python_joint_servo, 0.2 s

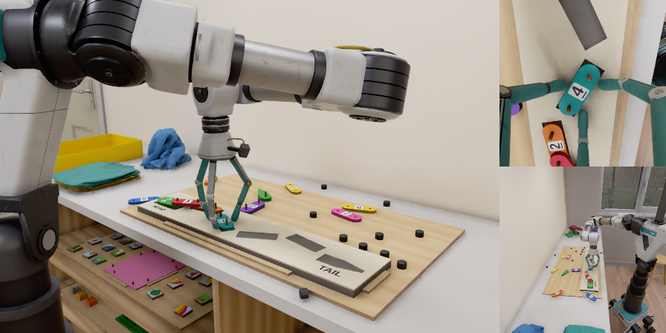R joints 53 73 -62 129 -105 89 115, 334 -264 38, 0 0 -100, -48 88 0, 49, tips 0 -32 199, 27 16 199, -26 15 199. Torso joints 339. Base. Camera -555 -499 409, 95 18 -26, 17 -98 -2
arm.servo_j([0.919, 1.281, -1.089, 2.250, -1.841, 1.546, 1.999])
arm.gripper.move(0.049)
arm.move_thumb(0.000, -0.032, 0.199)
arm.move_index(0.027, 0.016, 0.199)
arm.move_middle(-0.026, 0.015, 0.199)
torso.move(0.339)
base.move(0.000, 0.000, 0.000)

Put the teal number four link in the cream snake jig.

arm.servo_j([0.945, 1.286, -1.066, 2.261, -1.804, 1.580, 2.002])
arm.gripper.move(0.068)
arm.move_thumb(0.000, -0.040, 0.199)
arm.move_index(0.034, 0.020, 0.199)
arm.move_middle(-0.036, 0.021, 0.200)
